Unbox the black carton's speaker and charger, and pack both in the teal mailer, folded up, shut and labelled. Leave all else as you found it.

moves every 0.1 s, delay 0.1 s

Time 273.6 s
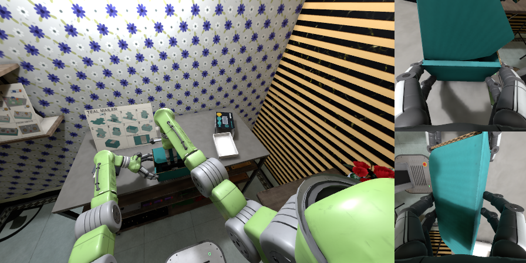C544 R465651359497600496471503596086t518448648i518550646m482549646r482450649e513601300 L439673353576561520526500403126t518576645i518432647m482441649r482563648e427621273

R503502495503500501500
R503501495505500501500
R504502492509500502500t500501500
R505504488514500504500t500497500i500500501m500500501r500497500
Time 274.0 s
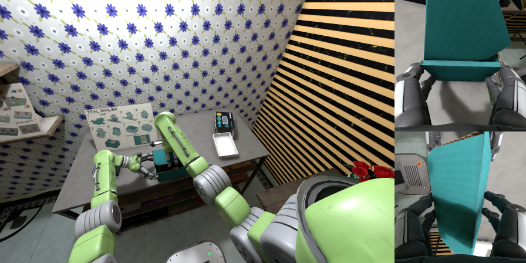C544 R466652357495600503471495596090t518446648i518552646m482552646r482449649e515606295 L439673353576561520526500403126t518576645i518432647m482441649r482563648e427621273

R506506484517500505500t500491500i500510501m500510501r500487500
R506506482517500505500t500490499i500511501m500512501r500481498
R506500483514500504500i500510500m500511500r500486498
R506493484510499503500t500501499i500502500m500503500r500497498
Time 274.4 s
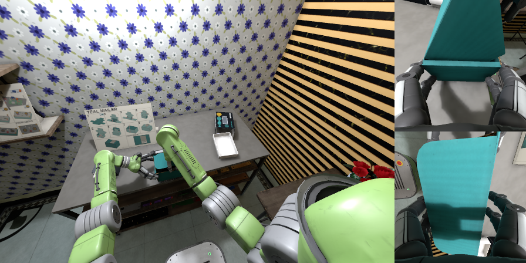C544 R467654353490597523472475593102t518440648i518559647m482558647r482441650e523618281 L439673353576561520526500403126t518576645i518432647m482441649r482563648e427621273

R505490486506499502500t500504500i500498500m500498500r500503499
R504491488501500501500t500504500i500495500m500495500r500505499
R502490494493501498500i500494500m500495500r500504499
R501489499485500495500i500501500m500501500r500499499
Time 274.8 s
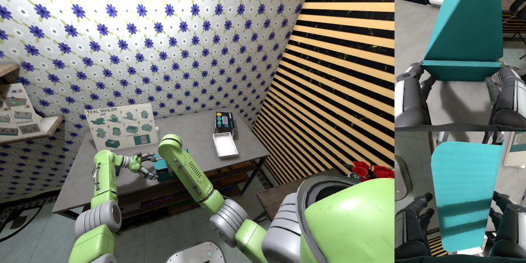C544 R469651347486593535473463589107t518440647i518563647m482563647r482436648e528621274 L439673353576561520526500403126t518576645i518432647m482441649r482563648e427621274

R500488502481500494500t500501500i500502500r500503499e478476532
R500488503481500494500r500504500
R499488505481500495500t500502500
R499488505483500495500t500499500i500497501m500498501 Lt500486505i500525504r500482502
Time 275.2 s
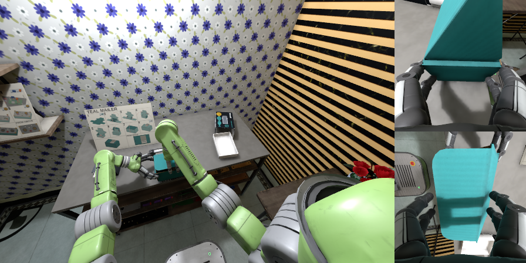C544 R469646347493599512471487595106t518441647i518563647m482564647r482439647e521611285 L439673353576561520526500403126t518576645i518432647m482441649r482563648e427621273

R501493502489500497500t500504500i500489501m500490501r500508501
Rt500501500i500495500m500496500r500502500
Ri500497499m500497499
Rt500499500i500499500m500500499r500501500
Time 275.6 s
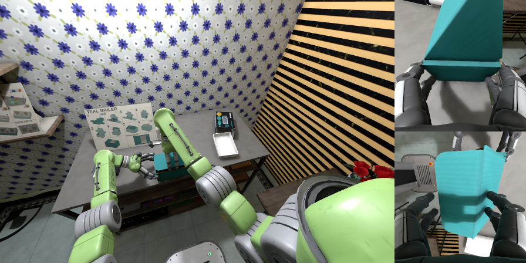C544 R469643348498600495471505596099t518443647i518558647m482559648r482444647e517600292 L439673353576561520526500403126t518576645i518432647m482442649r482563648e427621273

R501500500499500500500t500499500i500499500r500501500
R499498505495500498500t500504500i500495500m500495500r500504500
R498497510491500497500
R497500513490500497500t500504500i500496500m500495500r500503500
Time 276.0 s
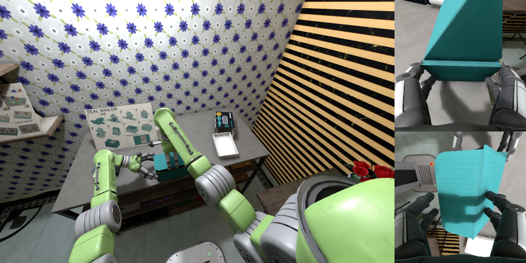C544 R469643348499600492471508595096t518443647i518555647m482557647r482445647e515598294 L439673353576561520526500403126t518576645i518432647m482441649r482563648e427621273

R497505511493500498500t500503500i500495500m500495500r500504500
R499509507500500500500i500495500m500495500
R500511505507500503500t500504500i500495500m500495500r500506500
R500512504511500504500t500509500i500495500m500495500r500504500
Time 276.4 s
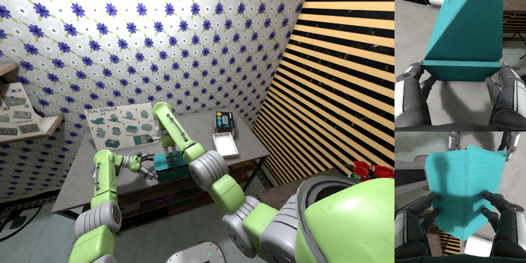C544 R467645353502598482472518594085t518448647i518550647m482551647r482449647e512593302 L439673353576561520526500403126t518576645i518433647m482442649r482563648e427621273

R500511506510500503500t500509500i500495500m500495500r500499500
R499511508t500502500i500495500m500495500
R498511509501500500500t500497500i500499500m500499500r500501500
R498512507500500500500t500502500i500492500m500492500r500510500
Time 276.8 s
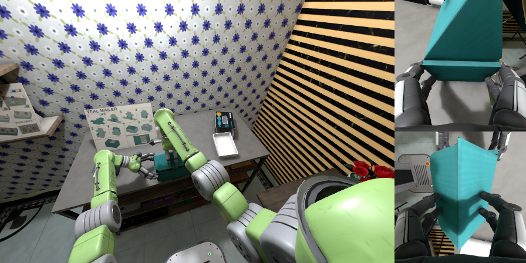C544 R466650356498600494471505596074t518454647i518544647m482545647r482450647e513602299 L439673353576561520526500403126t518576645i518432647m482441649r482563648e427621273

R500512503502500501500
R501508500t500507499i500491499m500491499r500511499
Rt500506499m500494499r500509499
hold
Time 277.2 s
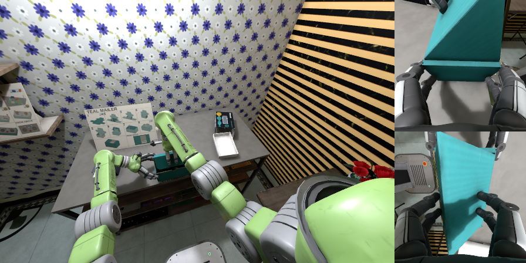C544 R466654358498600495471504596068t518455647i518539646m482539646r482454647e513604300 L439673353576561520526500403126t518576645i518432647m482442649r482563648e427621273

Ri500495500m500495500
Rr500505500
Rm500496500
R502502498501500500500t500499500i500498500m500499500r500502500
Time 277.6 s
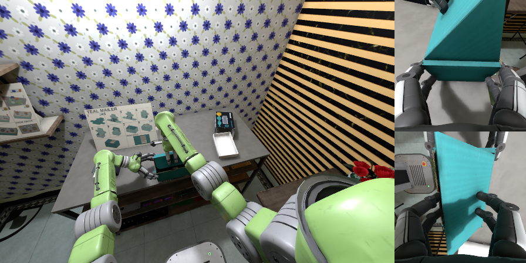C544 R466654358497600496471503596064t518458646i518538646m482538646r482457646e513605300 L439673353576561520526500403126t518576645i518432647m482442649r482563648e427621273

R502508495506500501500t500498500i500500501m500501500r500501500
R503513492511500503500t500497500i500501500r500499500
R504511489512500503500i500502500m500502500
R505505488510500502500m500502500r500500501
